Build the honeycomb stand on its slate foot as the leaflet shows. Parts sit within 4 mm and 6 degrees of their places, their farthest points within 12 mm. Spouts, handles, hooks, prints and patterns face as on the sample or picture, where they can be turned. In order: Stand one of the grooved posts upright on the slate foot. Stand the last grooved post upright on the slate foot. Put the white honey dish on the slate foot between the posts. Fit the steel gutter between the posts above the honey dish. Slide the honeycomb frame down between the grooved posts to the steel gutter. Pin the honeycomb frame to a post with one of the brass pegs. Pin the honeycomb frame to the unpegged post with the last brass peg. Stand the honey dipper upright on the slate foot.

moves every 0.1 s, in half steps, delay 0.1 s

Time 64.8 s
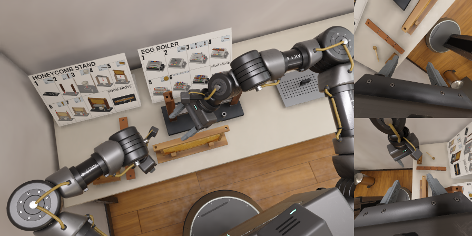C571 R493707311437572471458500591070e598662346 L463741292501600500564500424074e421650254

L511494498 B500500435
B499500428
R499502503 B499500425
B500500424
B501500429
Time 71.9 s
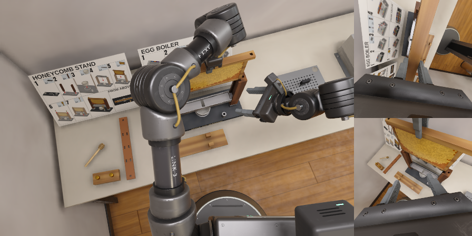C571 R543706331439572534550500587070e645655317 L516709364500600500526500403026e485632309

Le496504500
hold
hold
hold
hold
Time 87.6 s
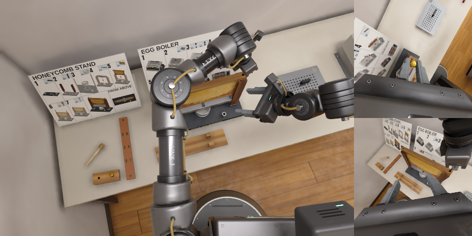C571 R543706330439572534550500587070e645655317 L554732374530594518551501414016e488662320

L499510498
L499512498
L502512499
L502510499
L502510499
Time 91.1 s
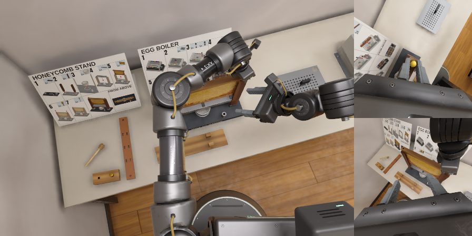C571 R543706330439572534550500587070e645655317 L554743374530593519551501414017e487669321

hold
L500498500500500500512
L499486498498500501500
L497472495
L472460482
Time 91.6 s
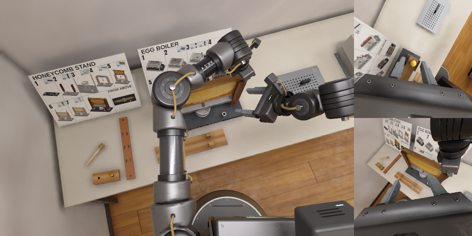C571 R543706330439572534550500587070e645655317 L554741374530594518551500414040e487668321

L441458461
L410468445
L392482435500500500506
L387496431e372494459
L389502430
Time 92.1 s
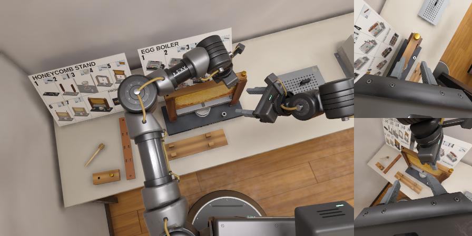C571 R543706330439572534550500587070e645656317 L532734361530594519551501414046e461664315

L391510429
L392514430
L389518430497502502500
L389522430495504503500
L388526428494508506500e416510427
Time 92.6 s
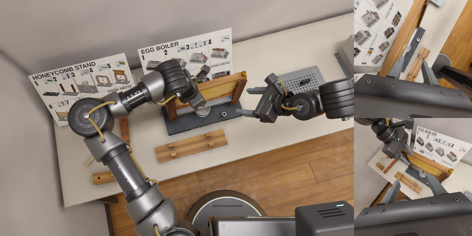C571 R543706330439572534550500587070e645656317 L504738343529594517550501413046e432668299

L391528429494510509500
L393530432495512510500
L394534431495512510500
L393540432493512511500
L393544432493512511500
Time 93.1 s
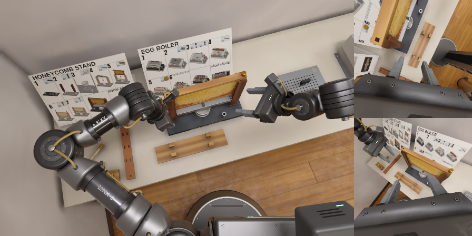C571 R543706330439572534550500587070e645656317 L476746325523597510541500409046e414672279

L394548434496512512500
L396548435496510512500
L399554435496510512500e464518421
L403558438496512512500
L404562439496512512500
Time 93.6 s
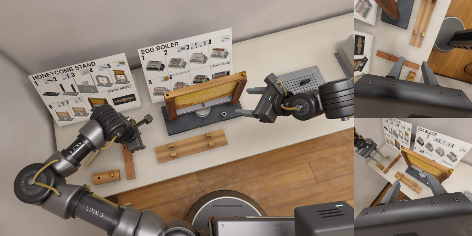C571 R543706330439572534550500587070e645655317 L449760308514599505531501405046e403678259

L404568439496512512500
L406574443497512511500
L410578445498512513500
L416582448497510511500
L424582453497508511500
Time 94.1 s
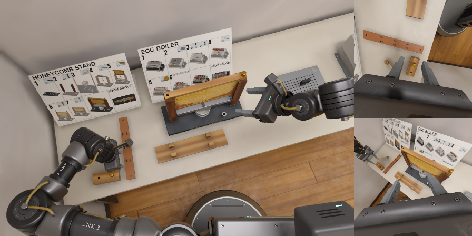C571 R543706330439572534550500587070e645655317 L425779294504600501521500402046e399684244

L435578460498506508500
L450568468
L463554478501502502500
L474540485
L488522491501500502500
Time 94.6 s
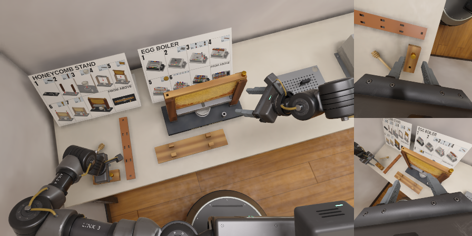C571 R543706330439572534550500587070e645655317 L413796286501600500517500402046e399687241

hold
hold
hold
hold
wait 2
L503500501
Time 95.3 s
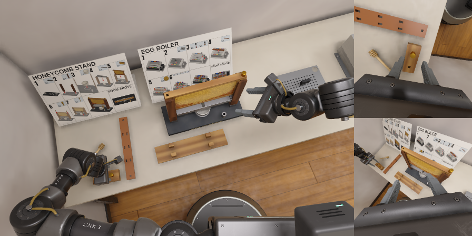C571 R543706330439572534550500587070e645655317 L412797286500600500518500402046e399687241

hold
L503498501
hold
hold
L500520500
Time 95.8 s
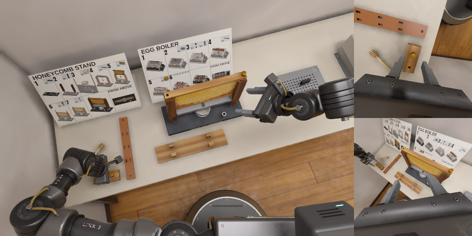C571 R543706330439572534550500587070e645655317 L412796286500600500518500402046e399687241

L500538500
L500552500
L500554500e508516535
L500546500
L500532500
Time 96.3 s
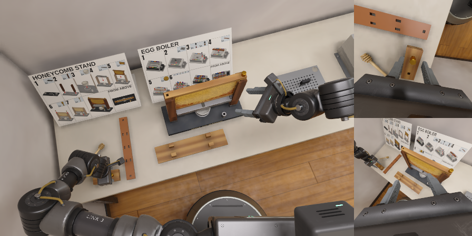C571 R543706330439572534550500587070e645656317 L412808286500600500518500402046e401691248

L501516497
hold
hold
hold
L500500500500500500460
L500500500500500500460
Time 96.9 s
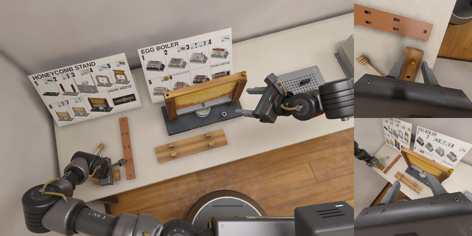C571 R543706330439572534550500587070e645656317 L412810286500600500518500402046e401692249

L500500500500500500460
L500498500500500500462
hold
hold
L500496500
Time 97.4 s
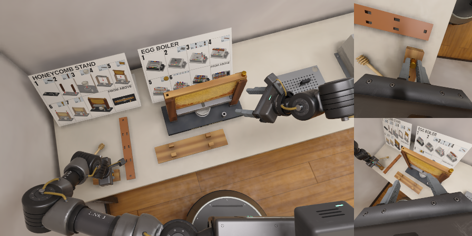C571 R543706330439572534550500587070e645656317 L412810286500600500518500402016e401692249

L500478500
L501454502
L508426514501500497500
L515410528502500492500
L528404549502502487500
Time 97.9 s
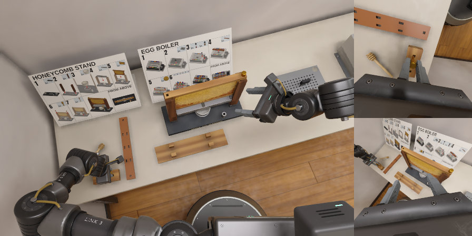C571 R543706330439572534550500587070e645656317 L414797289502600501518501402016e399687243

L540404565501502486500
L550406577499502487500
L556408580500500488500
L561412580499500491500e513474563
L563416576499502494500e518470571
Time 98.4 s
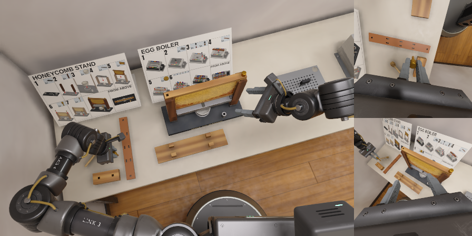C571 R543706330440572534550500587070e645655317 L426773307513599502517499401016e401682252

L566420577e528468579
L570422576498500497500e531456582
L573422577e540440584
L573424577498500501500e552428588
L576426573498500504500e560428585
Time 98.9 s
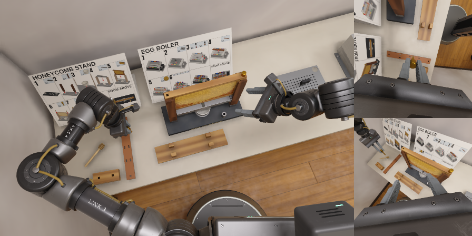C571 R543706330440572534550500587070e645656317 L444753327515599500516498401016e410669273

L577426572498498504500e566428581
L581428570499496506500e573432577
L582430569500496507500e585428574
L585436565499494510500e591434568
L584442561500492512500e595446564
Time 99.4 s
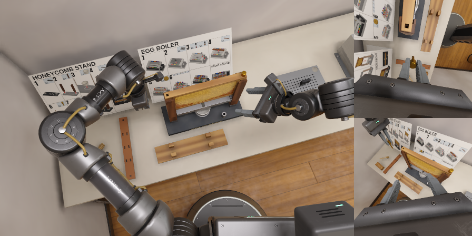C571 R543706330440572534550500587070e645656317 L465734345509600499520497402016e431651293

L581458551501490513500e591462557
L568482538503490512500e579472545
L542508523502494508500e553484529
L517524508e524500516
L501522502500498500500
